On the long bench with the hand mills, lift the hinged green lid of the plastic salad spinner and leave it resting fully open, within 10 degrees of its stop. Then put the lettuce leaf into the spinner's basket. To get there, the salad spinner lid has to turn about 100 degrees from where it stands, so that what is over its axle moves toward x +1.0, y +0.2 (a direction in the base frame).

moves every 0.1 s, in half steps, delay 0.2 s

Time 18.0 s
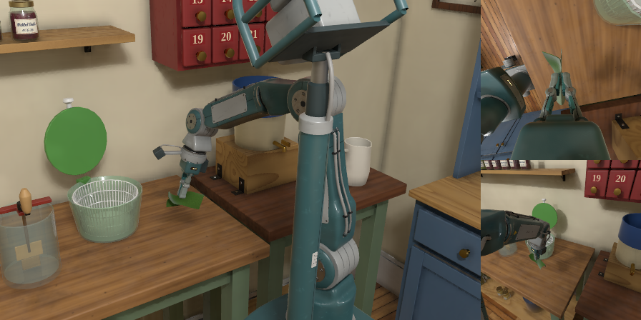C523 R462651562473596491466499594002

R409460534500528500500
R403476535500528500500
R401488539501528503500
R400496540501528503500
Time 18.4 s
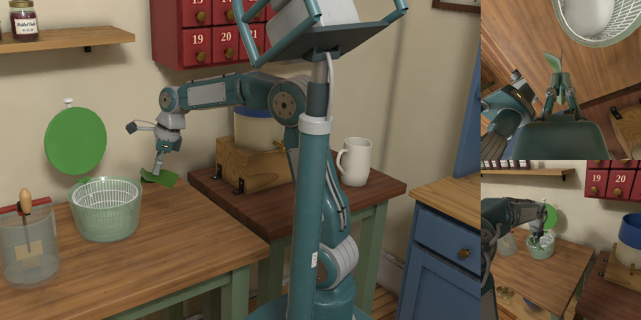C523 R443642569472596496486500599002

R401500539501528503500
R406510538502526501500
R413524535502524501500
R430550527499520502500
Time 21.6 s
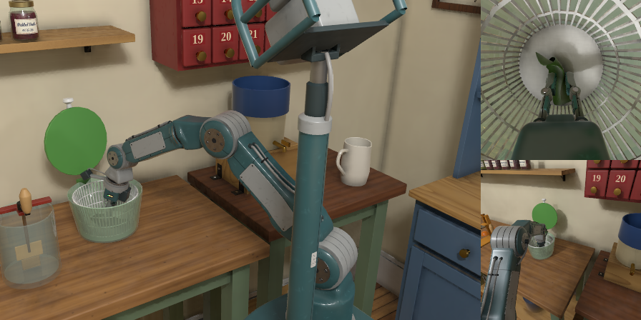C523 R409687583471596505517500599039

hold
R503492499
R503472499
R503446499
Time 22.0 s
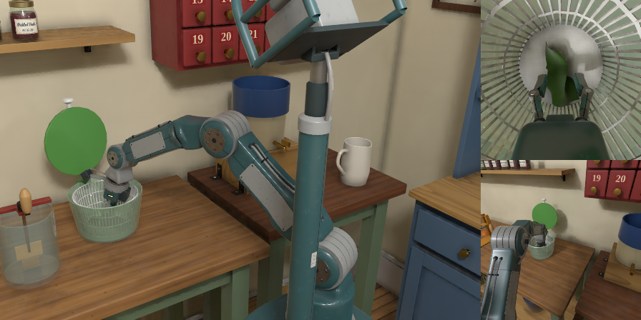C523 R409686583471596505517500599042

R503420499
R504404501
R506392499
R508392496500500500505
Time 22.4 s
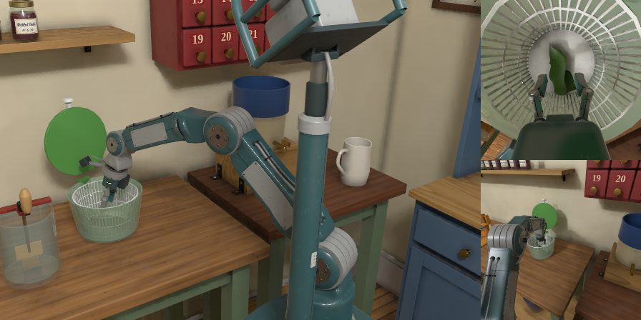C523 R409671583471596505517500599042

R517396485502500501500
R530404474501500503511
R543418466501500506500
R548438462501500506507
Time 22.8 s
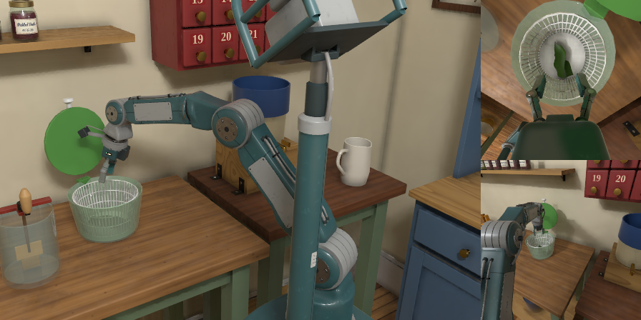C523 R413649580470595506517499599054

R539458468499500504500
R525476481
R514490490
hold
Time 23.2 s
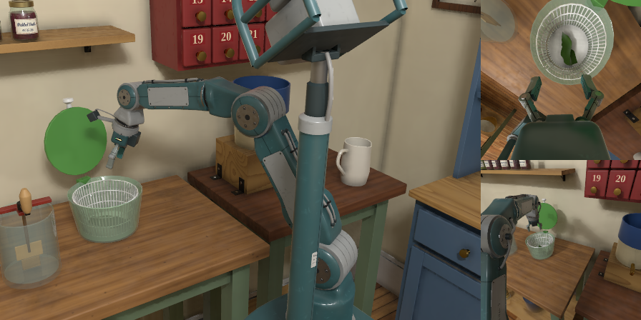C523 R420639573467594506517500599061

hold
hold
hold
hold
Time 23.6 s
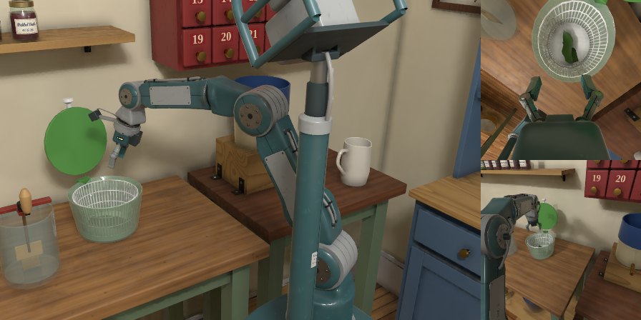C523 R420640573467594506517500599061

hold
hold
hold
hold
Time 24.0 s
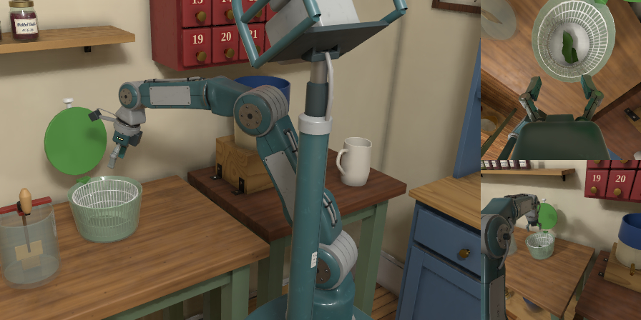C523 R420640573467594506517500599061

hold
hold
hold
hold
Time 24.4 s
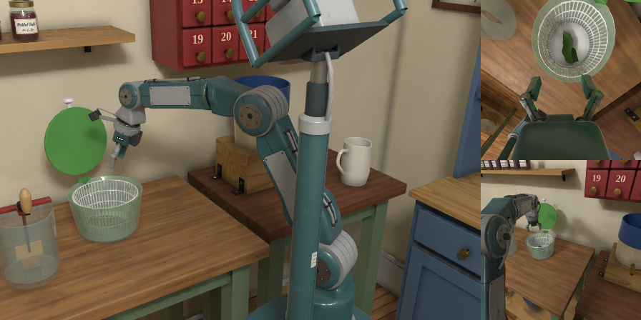C523 R420640573467594506517500599061

done
